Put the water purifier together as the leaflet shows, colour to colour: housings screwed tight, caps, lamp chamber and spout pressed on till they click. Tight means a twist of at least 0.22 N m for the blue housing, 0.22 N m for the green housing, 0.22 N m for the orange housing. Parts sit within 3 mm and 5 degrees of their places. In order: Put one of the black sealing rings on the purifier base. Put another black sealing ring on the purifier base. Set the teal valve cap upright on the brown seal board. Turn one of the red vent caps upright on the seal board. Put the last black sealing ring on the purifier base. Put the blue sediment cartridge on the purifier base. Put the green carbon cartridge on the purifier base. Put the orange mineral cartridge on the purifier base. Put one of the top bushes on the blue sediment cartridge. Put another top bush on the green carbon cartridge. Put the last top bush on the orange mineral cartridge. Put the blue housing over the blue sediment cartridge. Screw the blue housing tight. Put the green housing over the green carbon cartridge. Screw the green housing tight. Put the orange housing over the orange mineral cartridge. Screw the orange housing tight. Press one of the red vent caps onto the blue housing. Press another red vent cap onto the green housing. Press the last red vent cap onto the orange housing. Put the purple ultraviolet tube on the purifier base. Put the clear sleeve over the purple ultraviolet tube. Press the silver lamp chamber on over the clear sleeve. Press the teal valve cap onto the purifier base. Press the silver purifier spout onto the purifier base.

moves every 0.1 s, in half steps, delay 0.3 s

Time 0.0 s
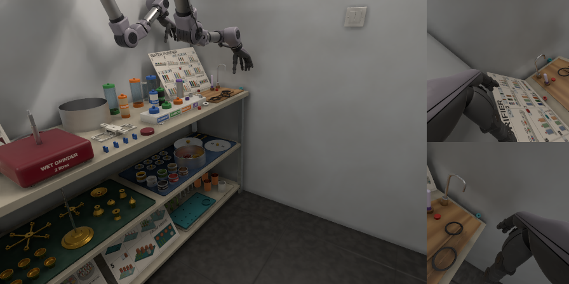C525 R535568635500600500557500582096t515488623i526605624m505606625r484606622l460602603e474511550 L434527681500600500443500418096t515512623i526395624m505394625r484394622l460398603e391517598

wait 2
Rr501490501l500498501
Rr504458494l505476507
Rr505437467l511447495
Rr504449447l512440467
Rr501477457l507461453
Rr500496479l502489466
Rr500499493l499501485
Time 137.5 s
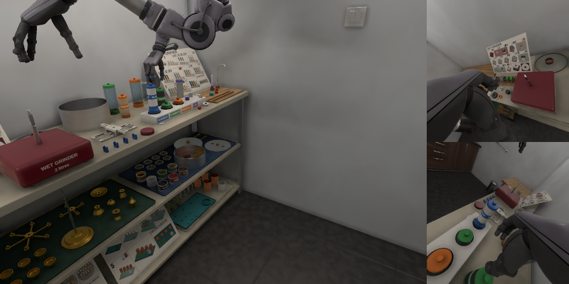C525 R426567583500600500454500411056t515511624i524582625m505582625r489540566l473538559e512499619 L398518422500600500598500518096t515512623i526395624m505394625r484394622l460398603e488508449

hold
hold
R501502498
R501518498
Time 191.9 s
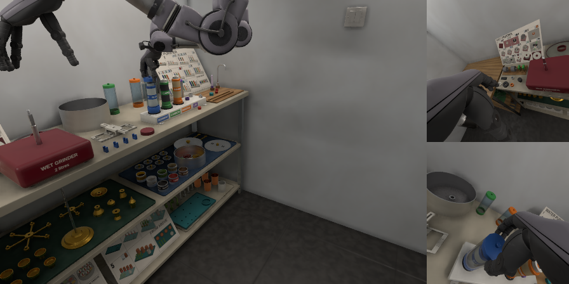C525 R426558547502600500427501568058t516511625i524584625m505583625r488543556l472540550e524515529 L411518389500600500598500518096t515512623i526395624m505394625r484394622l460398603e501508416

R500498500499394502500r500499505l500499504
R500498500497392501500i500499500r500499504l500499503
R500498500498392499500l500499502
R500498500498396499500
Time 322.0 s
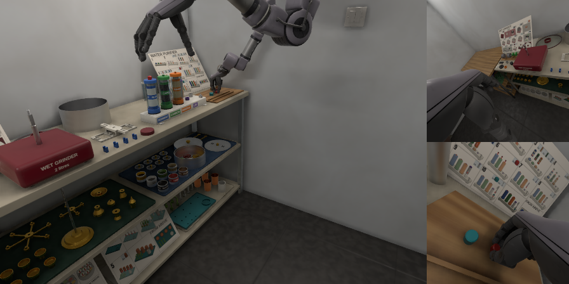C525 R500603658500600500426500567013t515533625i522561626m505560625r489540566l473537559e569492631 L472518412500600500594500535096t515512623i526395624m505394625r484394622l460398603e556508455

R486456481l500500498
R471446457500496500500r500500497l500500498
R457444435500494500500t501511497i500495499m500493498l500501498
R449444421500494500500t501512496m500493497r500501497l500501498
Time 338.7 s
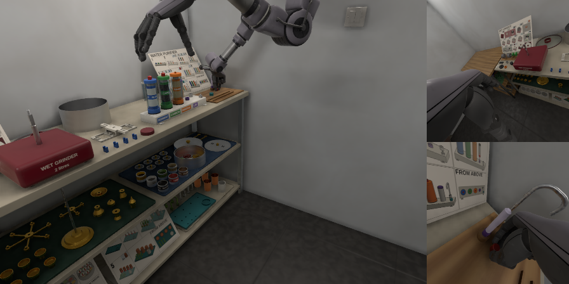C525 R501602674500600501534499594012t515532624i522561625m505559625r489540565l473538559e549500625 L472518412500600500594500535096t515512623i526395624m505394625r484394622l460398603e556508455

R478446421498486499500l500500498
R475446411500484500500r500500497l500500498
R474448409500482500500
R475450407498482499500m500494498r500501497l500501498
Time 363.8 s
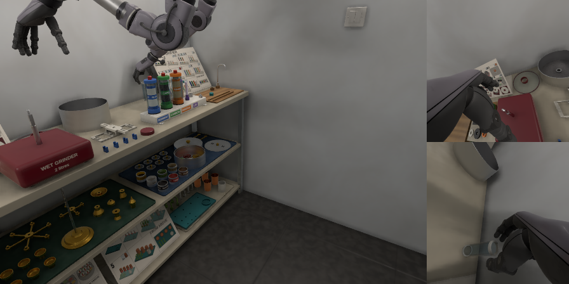C525 R394580636484593534410500457045t515517624i523577625m505577625r489540566l473538559e483498592 L375518455500600500599500483096t515512623i526395624m505394625r484394622l460398603e469508450

Rt500508499i500497500m500497499r500500498l500500499
Rt500501500i500499500m500499500r500501500l500499500
Rt500504499i500497499m500496499r500500499l500500499
Rt500499500i500499500m500500501r500500501l500500501
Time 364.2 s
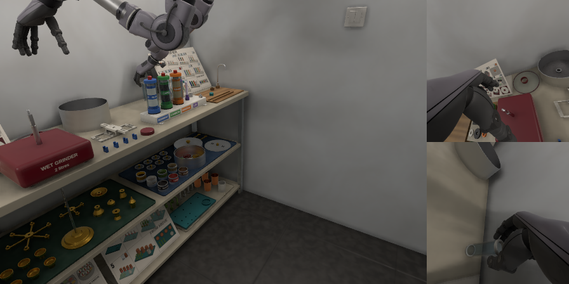C525 R394583636484593534410500457036t515521625i523573625m505573625r489540566l473538559e479496592 L375518455500600500599500483096t515512623i526395624m505394625r484394622l460398603e469508450

Rt500503500i500496500m500497500
Rt500506501i499493501m500494501
Rt500509500i499490500m500490500
Rt500501500i500500499m500500499
Rt501507497i500499498m500499498r500500498l500500498
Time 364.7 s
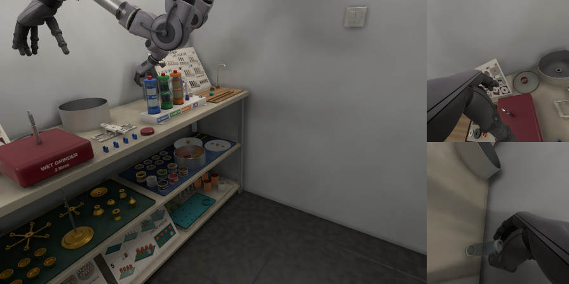C525 R394583636484593534410500457029t515525624i523570625m505570625r489540566l473538560e479496592 L375518455500600500599500483096t515512623i526395624m505394625r484394622l460398603e469508450

Rt502514495i500497498m500497497r500500497
Rt502515496i500494499m500494498l500500497
R498498502i499492499m500492498r500500497
R504486498500496500500r500500497l500500498
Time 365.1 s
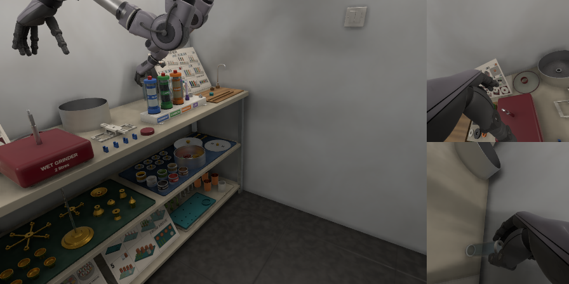C525 R394583636484593534410500457025t515527625i522567625m505568625r489540566l473538560e479496592 L375518455500600500599500483096t515512623i526395624m505394625r484394622l460398603e469508450

R512468493500492500500t501514496i499491498m500491497l500500498
R533456482500484500500t501515496r500500497l500500498
R556448469498474500500t501516495l500500498
R577446459498464500500r500501497l500501498
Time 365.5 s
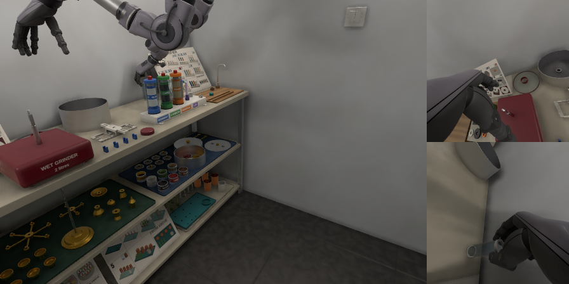C525 R394582636483593534410500456023t515529624i522567625m505567625r489540562l473538557e481497592 L375518455500600500599500483096t515512623i526395624m505394625r484394622l460398603e469508450

R585448453500462500500l500501498
R585450451498462500500
R587450451498460500500r500501499l500501498
R589448451498458500500
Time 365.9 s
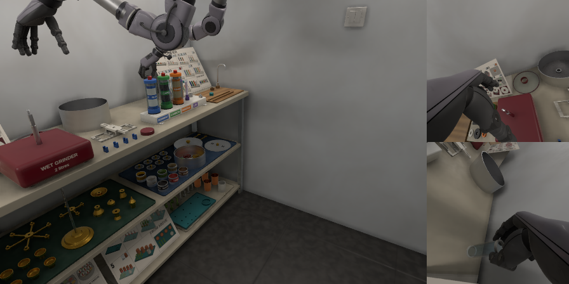C525 R405572630478593531419500441022t515529624i522566625m505567625r489540558l473538554e502505595 L375518455500600500599500483096t515512623i526395624m505394625r484394622l460398603e469508450

R587450451498460500500
R585452453498462500500r500501499l500501499
R589452451498460500500
R587456451496460500500
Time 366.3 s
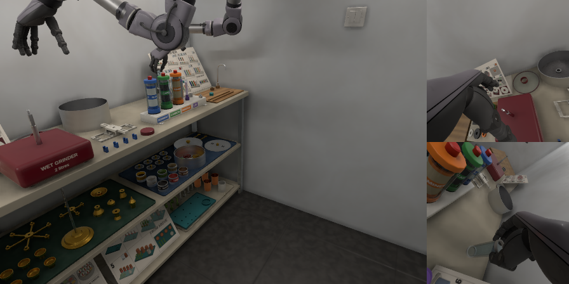C525 R423561619470592524439501421022t515529624i522566625m505567625r488542557l472539552e525504603 L375518455500600500599500483096t515512623i526395624m505394625r484394622l460398603e469508450

R589458449496460500500
R587466451498462498500
R583476453498466498500
R569488460498472500500
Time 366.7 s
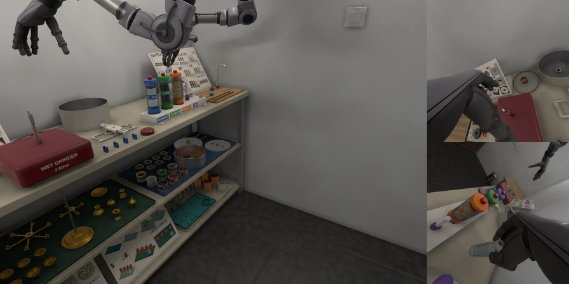C525 R441551609465592515463501407022t515529624i522566625m505567625r488543556l472540551e543491616 L375518455500600500599500483096t515512623i526395624m505394625r484394622l460398603e469508450

R552498471498478500500
R531504484498486500500
R512504493
hold
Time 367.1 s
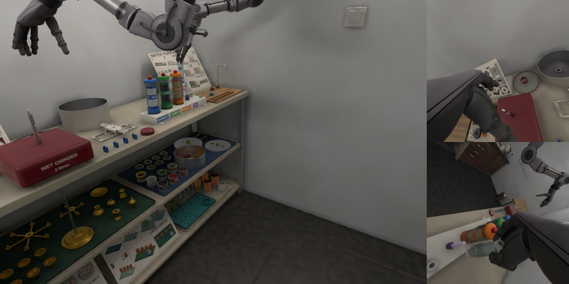C525 R458545599463593506486501401022t515529624i522566625m505567625r488543556l472540551e552472629 L375518455500600500599500483096t515512623i526395624m505394625r484394622l460398603e469508450

hold
hold
R500506502498500496500
R500516502498500494500
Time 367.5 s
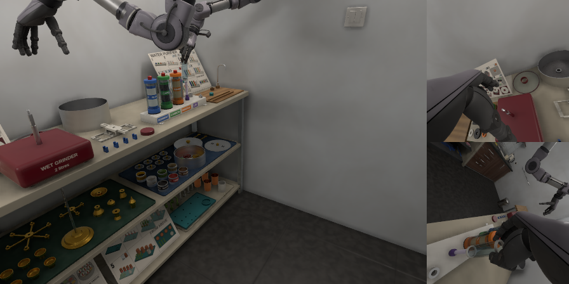C525 R462546596462593503493500400022t515529624i522566625m505567625r488543556l472540551e552469630 L375518455500600500599500483096t515512623i526395624m505394625r484394622l460398603e469508450

R500530502498500494500
R500546502
R498562500
R500568498
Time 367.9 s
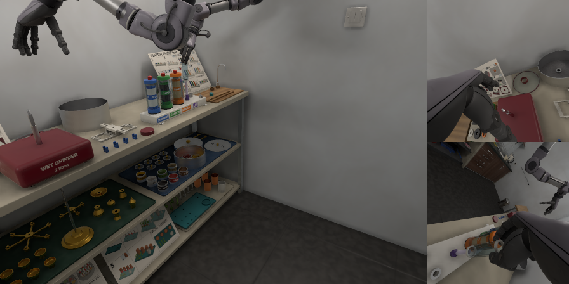C525 R462548597464593502493499400022t515529624i522566625m505567625r488543556l472540551e552472628 L375518455500600500599500483096t515512623i526395624m505394625r484394622l460398603e469508451

R500566498
R500554500
R500538500
R502522500
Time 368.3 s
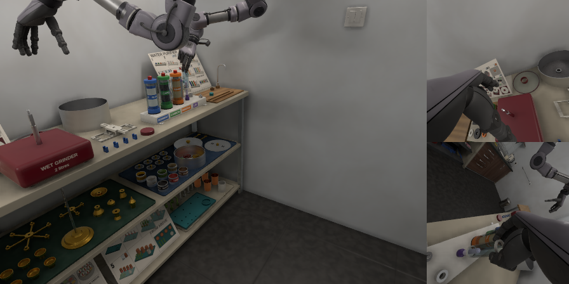C525 R462560597466594501493499400022t515529624i522566625m505567625r488543556l472540551e553487616 L375518455500600500599500483096t515512623i526395624m505394625r484394622l460398603e469508451

hold
R500502502
hold
hold
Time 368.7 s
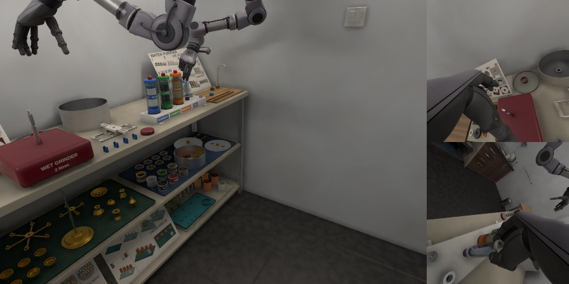C525 R462568597466594502493499400022t515529624i522566625m505567625r488543556l472540551e551494608 L375518455500600500599500483096t515512623i526395624m505394625r484394622l460398603e469508451

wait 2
R500502498
R500504498
R500506500
hold
R500504500
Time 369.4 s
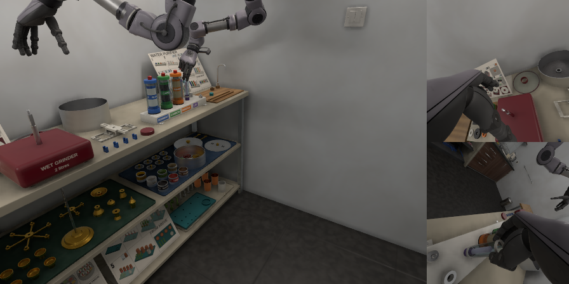C525 R462569597466594502493499400022t515529624i522566625m505567625r488543556l472540551e551494608 L375518455500600500599500483096t515512623i526395624m505394625r484394622l460398603e469508450

R500504500
R500504500
R500504500
R500504500
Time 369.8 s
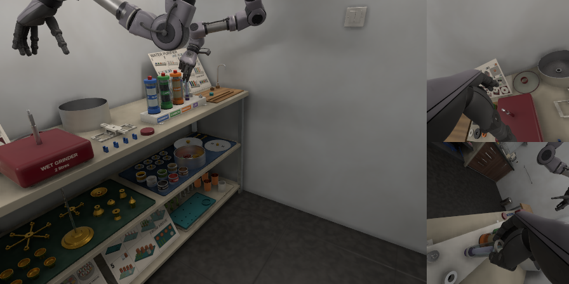C525 R462570597466594502492499400022t515529624i522566625m505567625r488543556l472540551e551495607 L375518455500600500599500483096t515512623i526395624m505394625r484394622l460398603e469508450

R500508500
R500510500
R500512500
R500510500
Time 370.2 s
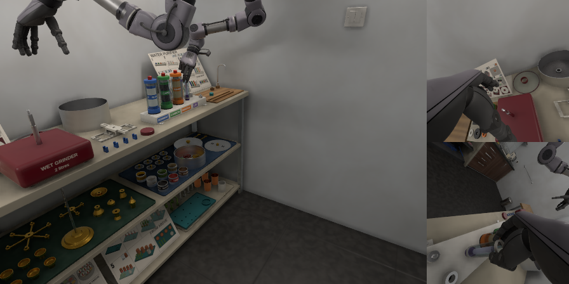C525 R462571597466594502492499400022t515529624i522566625m505567625r488543556l472540551e551496607 L375518455500600500599500483096t515512623i526395624m505394625r484394622l460398603e469508450

R500508500
hold
hold
Rt501514496
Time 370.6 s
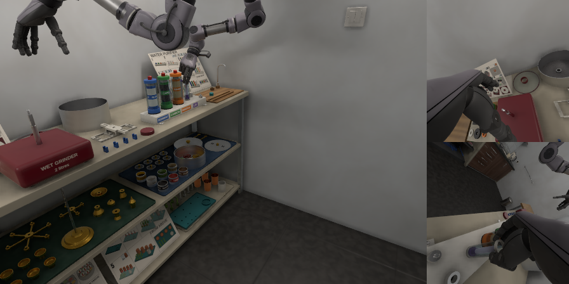C525 R462573597466594502492499400022t515529624i522566625m505567625r488543556l472540551e550497605 L375518455500600500599500483096t515512623i526395624m505394625r484394622l460398603e469508450

Rt501507498i500496499m500496499
Rt501500500i500501500m500500501
Rt500499500m500501500
Ri500501500
Ri500501500m500501499
Rt500499500i500502500m500502500
Rt500494500i501505500m500506500r500500501l500500501
Rt500490500i501508500m500508500r500499505l500499504
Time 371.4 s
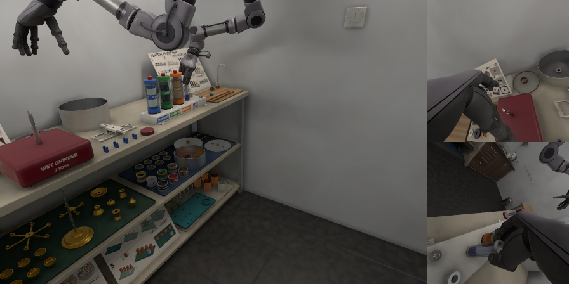C525 R462573597466594502493499400026t515527624i522567625m505568625r488543556l472540551e550497605 L375518455500600500599500483096t515512623i526395624m505394625r484394622l460398603e469508450

Rt500492500m500506500r500497506l501497505
Rt500496500m500502500r500498507l501498506
Ri500501500r500499505
Rr500500504l500500503
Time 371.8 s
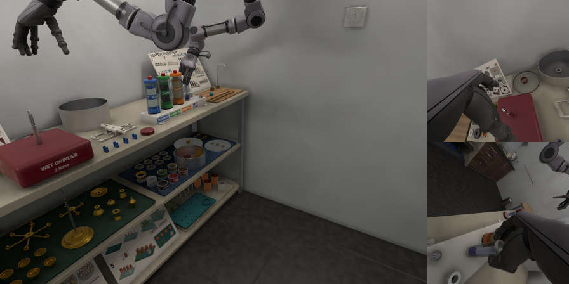C525 R462573597466594502492499400036t515522624i523572625m505574625r488542557l472540552e550497605 L375518455500600500599500483096t515512623i526395624m505394625r484394622l460398603e469508450

R498486500500502500500l500500502
R498464502498508498500
R496440508494518494500
R493424518491528487500m500501500
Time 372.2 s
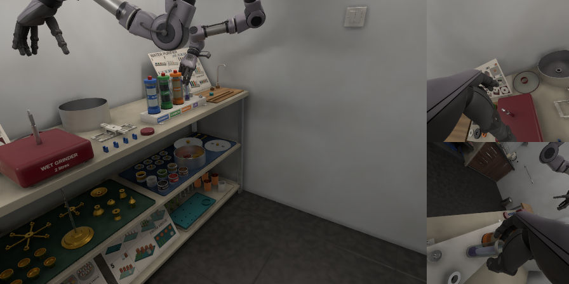C525 R462573597466594502492499400043t515518624i523576625m505576625r489540565l473538558e550497605 L375518455500600500599500483096t515512623i526395624m505394625r484394622l460398603e469508450

R480438539489536483500t500496500i500504500m500504500
R466474568489540481500t500495500i501505500m500505500
R457510586489540481500t500495500m500504500
R454528591491542479500
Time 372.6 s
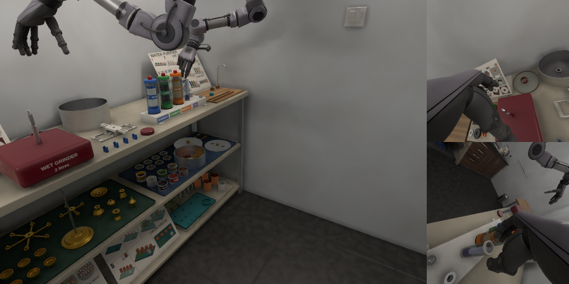C525 R461562598471596503481497402043t515518624i523576625m505576625r489540566l473538559e552489614 L375518455500600500599500483096t515512623i526395624m505394625r484394622l460398603e469508450

R457534588493540478500
R463534578495534480500
R470534562497528482500
R480532539499520488500
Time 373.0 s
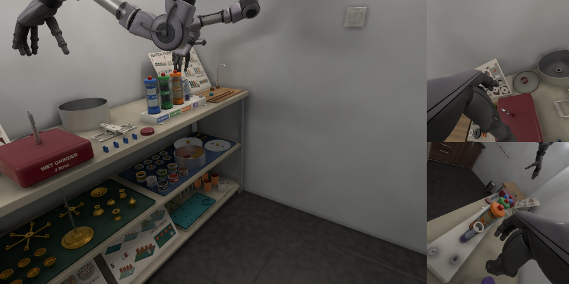C525 R453562615486599502452494413053t515513624i524581625m505581625r489540566l473538559e543487619 L375518455500600500599500483096t515512623i526395624m505394625r484394622l460398603e469508451

R491524519500512492500
R498512508
hold
hold
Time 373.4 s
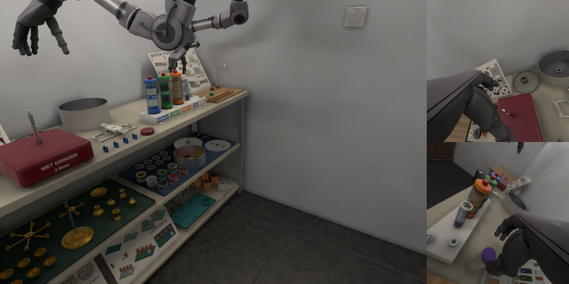C525 R448568627498600499435498424053t515512624i524581625m505581625r489540566l473538559e531494616 L375518455500600500599500483096t515512623i526395624m505394625r484394622l460398603e469508451

hold
hold
R500518500
R500534500
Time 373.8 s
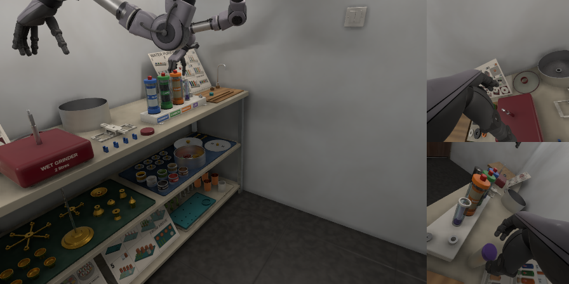C525 R447570628500600500433500426053t515512624i524581625m505581625r489540566l473538559e529494615 L375518455500600500599500483096t515512623i526395624m505394625r484394622l460398603e469508450

R500538500
R502532500t500503500i500498500m500498500
R502522502502500500500t500505500i500495500m500495500
R500514500t501507500i500497500m500497500
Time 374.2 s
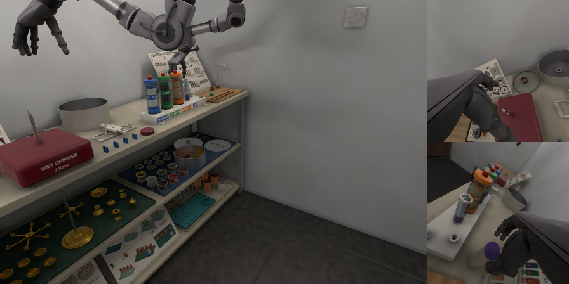C525 R447574628500600500433500426053t515512624i524581625m505581625r489540566l473538559e528496614 L375518455500600500599500483096t515512623i526395624m505394625r484394622l460398603e469508450

Rt500501500i500499500m500499500
R500502500t500501500i500499500m500499500
Rt500508499i500495499m500495499r500500498l500500499
Rt500501500i500499500m500499500r500500501l500500501
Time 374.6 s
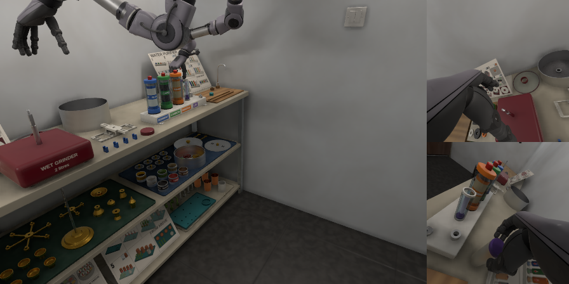C525 R447579629500600500433500426044t515518624i523577625m505577625r489540566l473538559e525498611 L375518455500600500599500483096t515512623i526395624m505394625r484394622l460398603e469508450

Rt500502500i500497500m500497500r500500501
Rt500503501i499495501m500495501r500500501l500500501
Rt500508500i499491500m500491500
Rt500502500i500497500m500498500
Rt501511498i500497499m500496498r500500498l500500498
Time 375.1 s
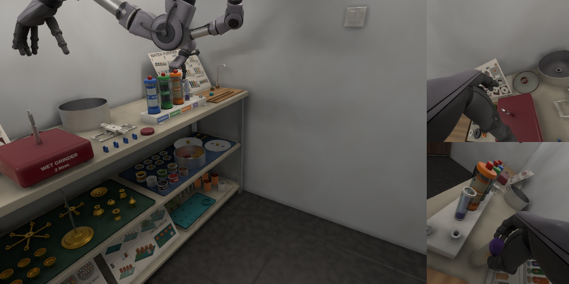C525 R447579629500600501433500426040t515520624i523575625m505575625r489540566l473538560e525498611 L375518455500600500599500483096t515512623i526395624m505394625r484394622l460398603e469508450

Rt502521494i500493497m500492496r500500497
Rt502525493i499490497m500489496r500500497l500500497
R498498500t502523493i499489497m500489496r500500497
R498492500t502524493i499486497m500486496r500500497l500500498
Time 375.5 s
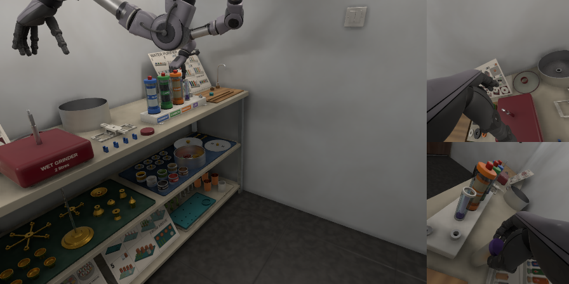C525 R447579629500600501433500426034t515522625i523571626m505572626r489540566l473538560e525498611 L375518455500600500599500483096t515512623i526395624m505394625r484394622l460398603e469508450

R500476498500506500500r500500497l500500498
R504456492500512500500r500500497l500500498
R511438479500522500500
R516426465500532500500r500501497l500501498
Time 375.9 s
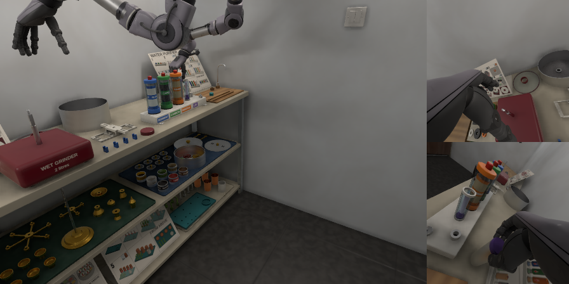C525 R447578628500600501433500426032t515525624i523571625m505572625r489540562l473538557e525498611 L375518455500600500599500483096t515512623i526395624m505394625r484394622l460398603e469508450

R521420453500538500500
R521418449498538500500
R521416447498538500500i499488497r500501499l500501498
R521416445498540500500
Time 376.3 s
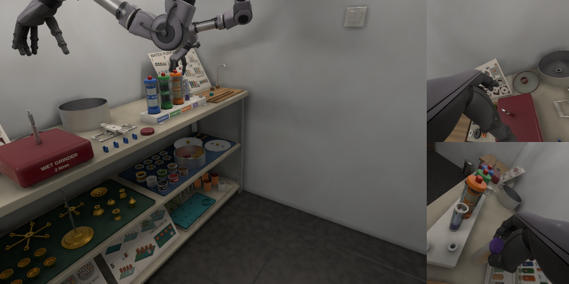C525 R449566625500600501422501437031t515524624i523570625m505571625r489540558l473538554e539492616 L375518455500600500599500483096t515512623i526395624m505394625r484394622l460398603e469508450

R521420443498540502500
R522422439498540502500
R524436435500538500500
R524460439500534500500
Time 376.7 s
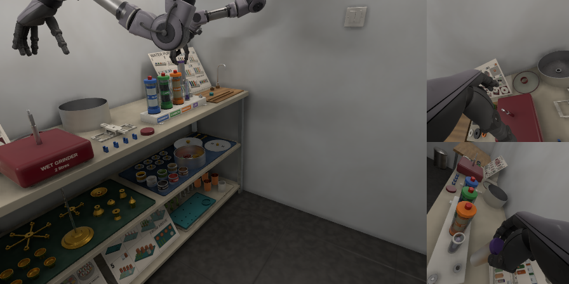C525 R454549614501600501408501461031t515524624i523570625m505571625r488542556l472539552e553478624 L375518455500600500599500483096t515512623i526395624m505394625r484394622l460398603e469508450

R519486451500526500500
R514506469500516500500
R505510484500508500500
hold
